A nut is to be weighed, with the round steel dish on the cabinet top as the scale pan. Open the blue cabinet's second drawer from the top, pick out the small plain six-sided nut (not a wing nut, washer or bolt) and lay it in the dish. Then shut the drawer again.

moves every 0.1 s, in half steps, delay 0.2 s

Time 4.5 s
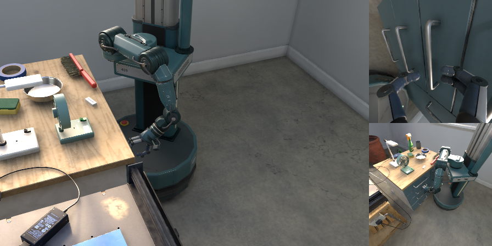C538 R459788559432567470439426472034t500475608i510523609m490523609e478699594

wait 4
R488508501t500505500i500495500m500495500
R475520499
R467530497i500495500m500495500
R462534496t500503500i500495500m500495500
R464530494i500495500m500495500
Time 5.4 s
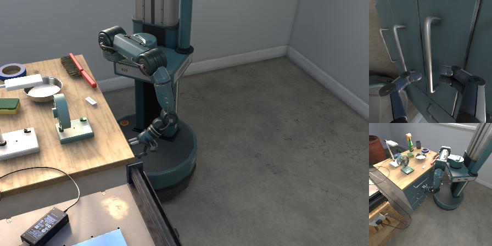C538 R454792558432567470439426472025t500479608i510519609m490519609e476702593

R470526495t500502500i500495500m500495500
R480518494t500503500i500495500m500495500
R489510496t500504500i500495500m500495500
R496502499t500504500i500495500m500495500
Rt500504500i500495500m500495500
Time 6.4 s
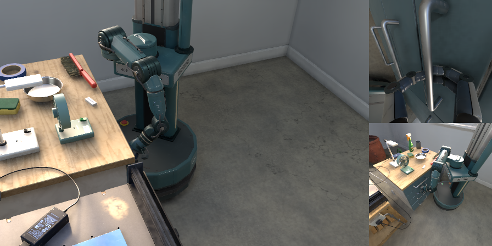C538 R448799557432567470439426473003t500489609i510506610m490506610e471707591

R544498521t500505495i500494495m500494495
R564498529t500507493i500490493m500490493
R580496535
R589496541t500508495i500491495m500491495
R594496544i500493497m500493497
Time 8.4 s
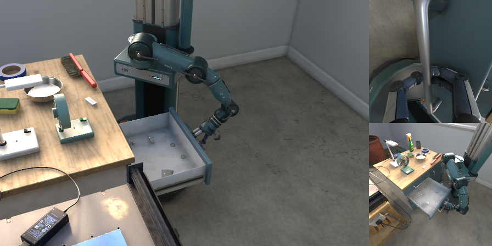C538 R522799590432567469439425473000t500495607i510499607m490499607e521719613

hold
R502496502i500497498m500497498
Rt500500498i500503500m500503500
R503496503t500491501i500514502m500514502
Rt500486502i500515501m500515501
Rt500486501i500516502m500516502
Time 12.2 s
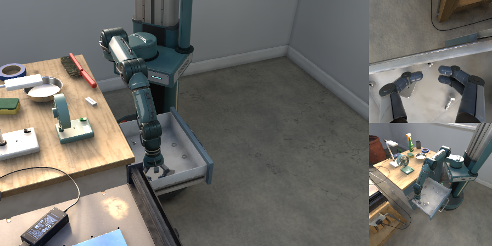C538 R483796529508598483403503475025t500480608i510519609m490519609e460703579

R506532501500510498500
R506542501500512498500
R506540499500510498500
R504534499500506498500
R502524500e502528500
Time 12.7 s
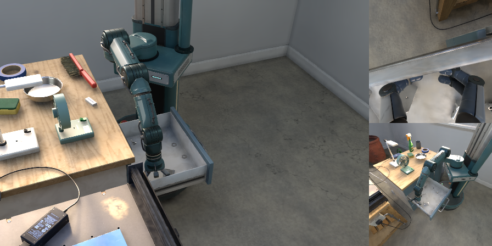C538 R484804529508598483402505483025t500480608i510519609m490519609e462709577

R502512500500502500500
R500506500
hold
hold
hold
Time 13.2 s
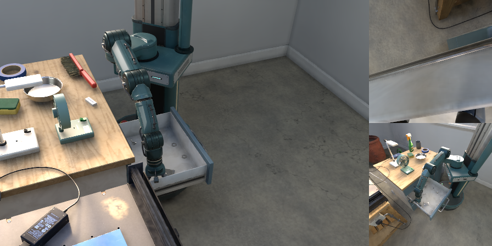C538 R484808528508598483401505484025t500480608i510519609m490519609e463713577

R498502502t500505500i500495500m500495500
R498506502
R500506502i500495500
Rt500503500i500495500m500496501
Ri500495500
Rt500502500i500495500m500497501
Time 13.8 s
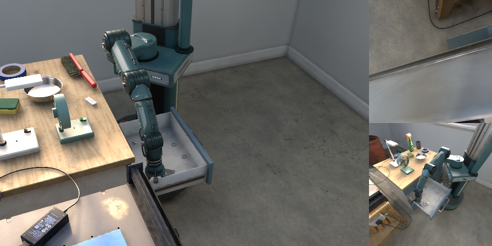C538 R484808528507598483401505484016t500485608i510515609m490515608e463714577

Rt500498500i500499500m500497502
Ri500501500m500497502
Rm500497502
Rm500497501
Rm500497501
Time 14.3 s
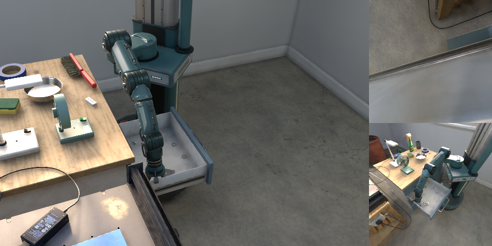C538 R484808528507598483401505484013t500484608i510512610m490510608e463714577

Rm500497502
Rm500497502
Rm500497502
Rm500497502
Rt500504499i500498499m500501501
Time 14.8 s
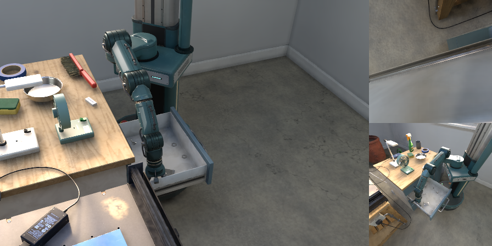C538 R484809528507598483401505484011t500484608i510513610m490505607e463714577

Rt500507498i500495498m500500501
Rt500509496i500493497m500498499
Rt500507497
R498500502t500507497i500492497
R498496502i500491496
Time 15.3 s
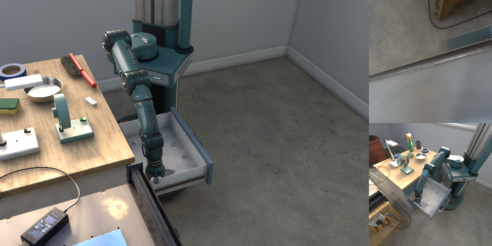C538 R485809528508598483401505484006t500487608i510512609m490503607e463714577

R497490505m500499500
R497478505t500505498i500492496m500500501
R497468507t500502499i500493497m500502502
R497464507i500494497
R496464509
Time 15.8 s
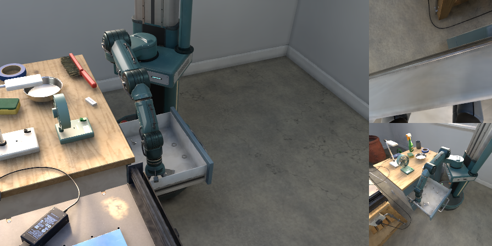C538 R484806529508598483401505484005t500488608i510513610m490501607e462710578

R497472507
R497480505
hold
R498496502
hold
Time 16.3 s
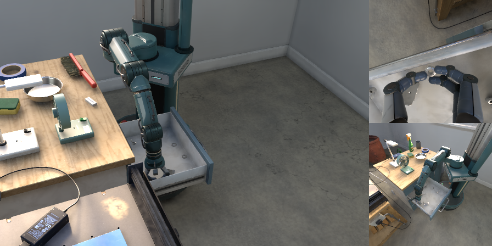C538 R484799530508598483401505484006t500487608i510513610m490503608e461705579

hold
hold
Rt500502499m500501500
hold
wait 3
Rt500501499
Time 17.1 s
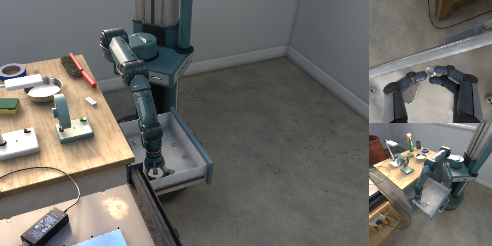C538 R484799530508598483401505484007t500487608i510512610m490504608e461705579

hold
hold
Rt500502499i500496498
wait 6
R496474511500504500500
R492448520502510500500
R489426531502516500500
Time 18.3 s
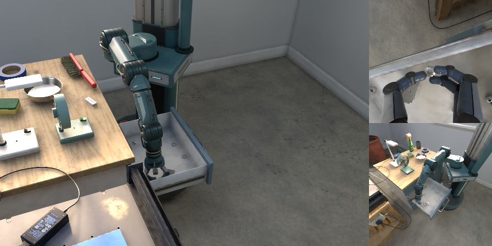C538 R484798530507598483401505485007t500486608i510512610m490504608e461703580

R484414538502520500500t500503499
R480410548502524500500
R476414557500528502500t500504498i500495498
R474418565499530504500m500499500
R471422570497532505500t500504498i500494497
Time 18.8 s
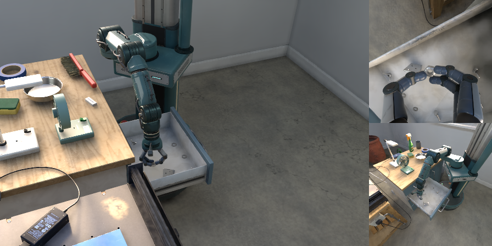C538 R479778540505598482400505502007t500486608i510512610m490504608e456682591

R470426575497532505500e494392538
R469428579497534505500t500505498i500493497m500498500
R469430579497534505500
R467426579495534505500e482418557
R469426579495534507500e538372516
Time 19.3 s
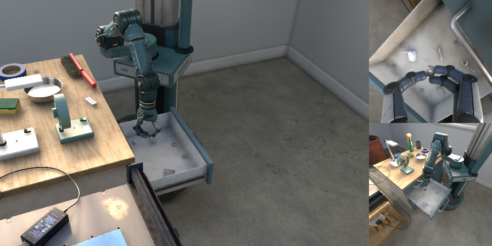C538 R472758559495598478405502531006t500487608i510512610m490503608e452659608

R470430575497534507500e513396528
R465434580492536510500e474448584
R454430595487540513500e430492633
R438430590484536512500
R430444569484528512500e422516590
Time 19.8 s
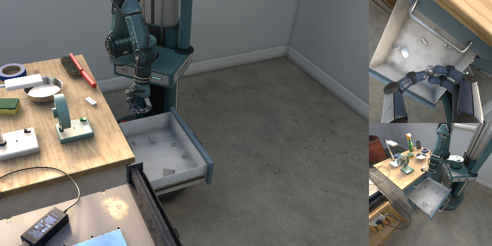C538 R462740576487597481417500555005t500487608i510512610m490502608e444645627

R424452554485526514500e441476558
R419456549483524516500e454462558
R414468546484522518500t500503498i500494497m500501500e465476563
R412474536484520518500t500502499i500495497m500502500
R408482521488516517500
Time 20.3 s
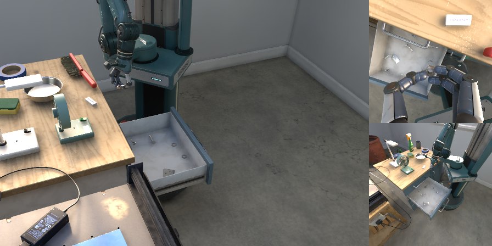C538 R440726591482596480428501569005t500487608i510512610m490501608e427642648

R402492510491512514500
R396496503496508509500t500503498i500494497e514506527
R391496500497504505500e522510516
R391496498497502505500t500504498m500499500e531508499
R391496500497502505500i500493497e537504475
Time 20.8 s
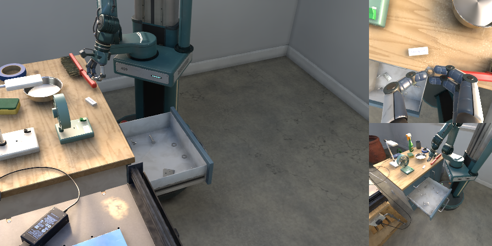C538 R414723595472593476435500576007t500487608i510512610m490503608e429642658

R393498500497504505500t500505497i500493496e539500448
R393500498497504505500e530496423
R400504494e512494401
R408508492500502502500t500505498e494496384
R424516491503502497500e485500378
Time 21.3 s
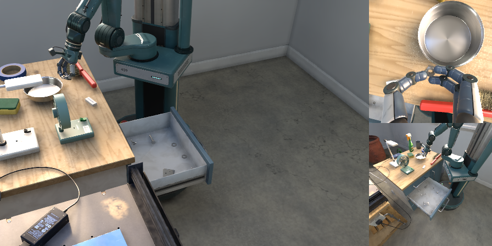C538 R385723595470592475437501578006t500487608i510512610m490502608e435641643

R442520491505500497500e481510381
R461516492505500497500e493524397
R474512496505500497500e509540420
R488508501e525560449
hold
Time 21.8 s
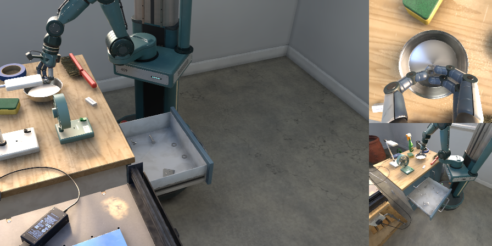C538 R369727592473594477438501578006t500487609i510512610m490502608e431644617

hold
Rt500504498
Rt500502498i500494497m500501500
hold
hold
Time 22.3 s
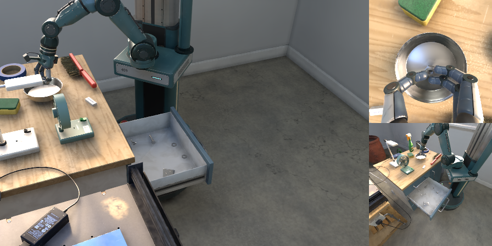C538 R368728592473594479438500578006t500487609i510512610m490502608e434650615

R500510500503500497500t500502499
R500524500506500492500
R500534500508500490500
R500536500508500490500
R500532500506500490500
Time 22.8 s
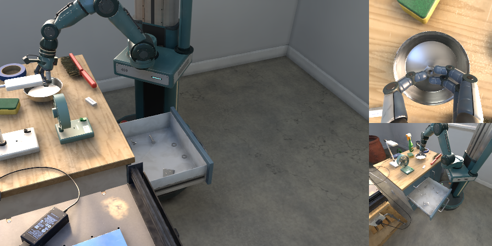C538 R368731592477596482438500578007t500487608i510512610m490503608e431652613

R500526502
R500516500502500498500
R500508500
hold
hold
